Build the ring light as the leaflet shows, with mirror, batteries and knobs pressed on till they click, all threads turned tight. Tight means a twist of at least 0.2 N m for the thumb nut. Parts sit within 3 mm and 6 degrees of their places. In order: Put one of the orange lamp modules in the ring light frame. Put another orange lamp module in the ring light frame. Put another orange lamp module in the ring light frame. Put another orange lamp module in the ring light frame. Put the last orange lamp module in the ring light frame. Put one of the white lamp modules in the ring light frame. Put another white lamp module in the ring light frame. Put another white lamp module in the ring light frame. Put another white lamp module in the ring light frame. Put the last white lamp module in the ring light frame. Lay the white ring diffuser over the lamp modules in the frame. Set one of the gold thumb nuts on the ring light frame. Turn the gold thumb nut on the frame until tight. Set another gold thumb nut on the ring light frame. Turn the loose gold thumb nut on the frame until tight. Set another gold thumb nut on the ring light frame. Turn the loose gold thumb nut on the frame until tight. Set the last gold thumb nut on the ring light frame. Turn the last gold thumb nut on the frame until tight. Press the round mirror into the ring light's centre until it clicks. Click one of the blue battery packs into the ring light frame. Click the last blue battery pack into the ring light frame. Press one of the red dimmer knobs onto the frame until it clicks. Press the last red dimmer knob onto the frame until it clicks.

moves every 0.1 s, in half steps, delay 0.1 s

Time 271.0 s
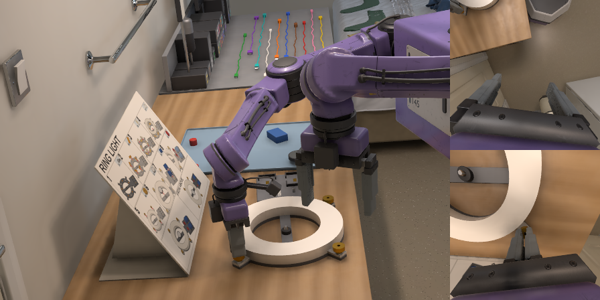C525 R478711576500600500527500404009e516647650 L523652508500600500587500451094e605602491

R502500499500370500500e504520499
R500500500500370500500
R500502500500370500500e504518499
R498500501500370500500
R500500500500372500500e504516499
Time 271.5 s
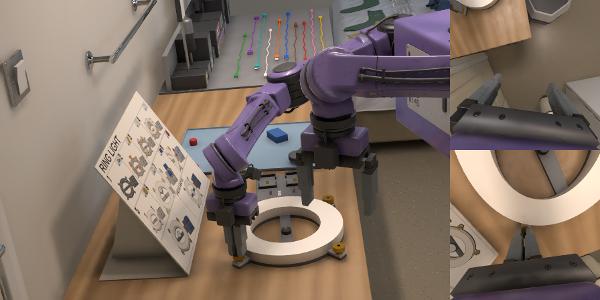C525 R478711575500600500595500468009e516650650 L523652508500600500587500451094e605601490

R500500500500372500500
R500500500500370500500e506520500
R501500502500370500500
R501500502500370500500
R500500500500370500500e504510501
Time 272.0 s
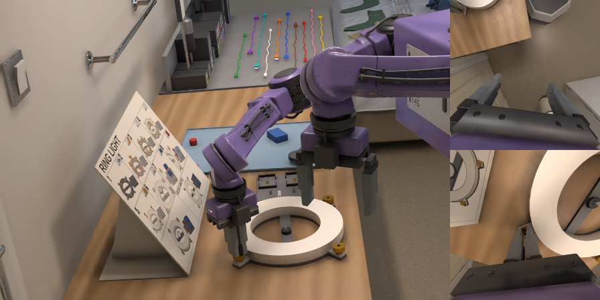C525 R478711575500600500581500559009e517653650 L523652508500600500587500451094e605601490

R500500500498370501500
R502502499498370501500e502514499
R500500500498370501500
R500500500500370500500e505514496
R500500500500370500500
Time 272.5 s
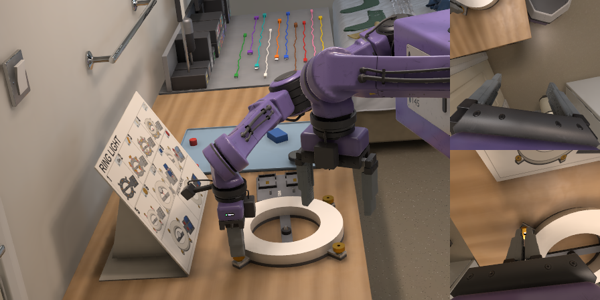C525 R478711576500600500498500600009e518655650 L523652508500600500587500451094e605601490

R502500499500370500500e505514496
R500500500500370500500
R500500500500378500500e506510498
R500500500500414500500
R500500500498454501500
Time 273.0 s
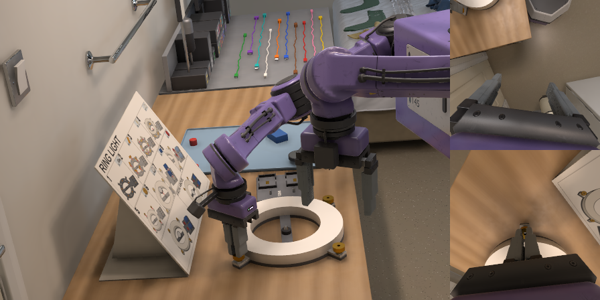C525 R478711575500600500415500553009e519658649 L523652508500600500587500451094e605602491

hold
hold
hold
R501508502
R500512500500508500500
R500512500500544500500
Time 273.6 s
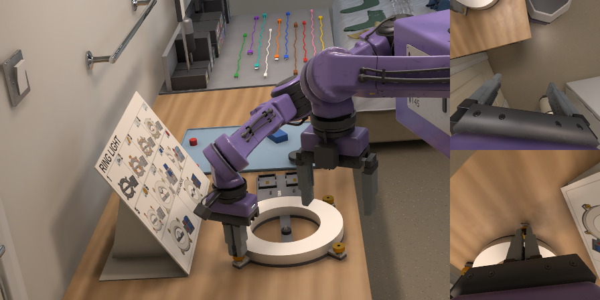C525 R478711575500600500412500547009e519658649 L523652508500600500587500451094e605602491

R500512500502584499500e503502497
R500512500501616497500
R500514500501628497500e502502499
R500514500500632500500e499498503
R500514500500632500500e499500503
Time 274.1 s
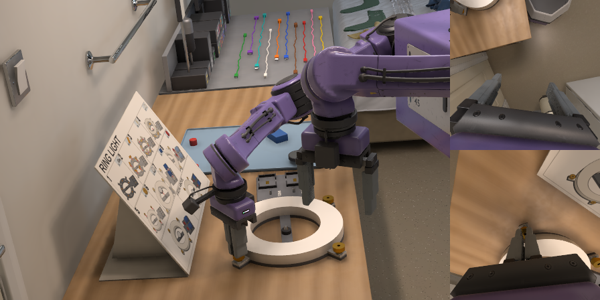C525 R478711575500600500451500587009e518657649 L524652508500600500587500451094e605601490

R500514500500632500500e497496503
R500516500499632498500e497494503
R500516500499632498500e496494501
R500516500500632500500e498496501
R500516500500632500500e498498501
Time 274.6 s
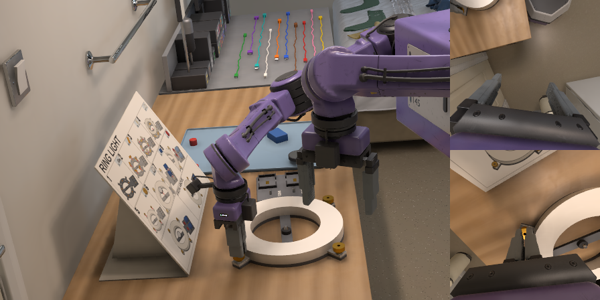C525 R478711576500600500544500590009e518655650 L524651508500600500587500451094e605601490

R500516500500632500500e498498501
R500516500499630498500e498496501
R500516500499630498500e498496501
R498516501499632498500e498494501
R498516501500632500500e498496501
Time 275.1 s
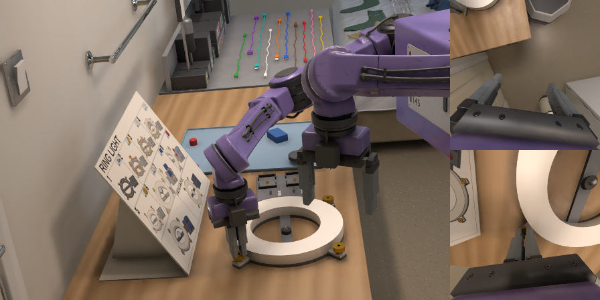C525 R479711576500600500600500507009e517652650 L524651508500600500587500451094e605601490

R498516501500632500500e496490501
R498516501500632500500e497494499
R498516501500632500500e497492499
R498516501499632498500e497492499
R498516501500632500500e497490499
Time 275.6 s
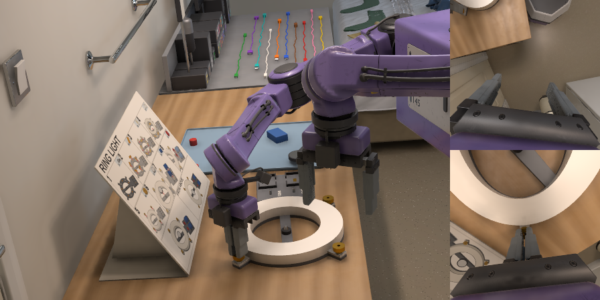C525 R479711575500600500570500428009e517650650 L524651508500600500587500451094e605601490

R498516501500632500500e497490499
R498516501500632500500e498492501
R498516501499632498500e499494496
R498516501499632498500e499492498
R498514501500626500500e499490498
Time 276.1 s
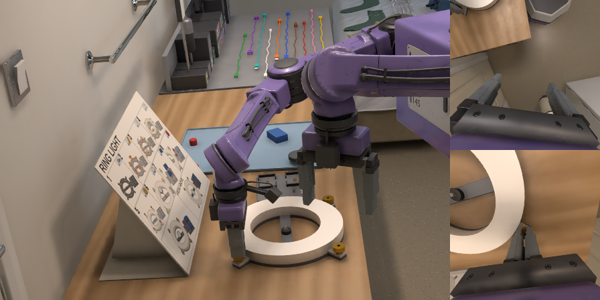C525 R479712575500600500481500402009e516647650 L524651508500600500587500451094e605602491

R498506501500590500500
R498498501500540500500
R498498501500474500500
R500496500500420500500e501510502
R502496499500386500500
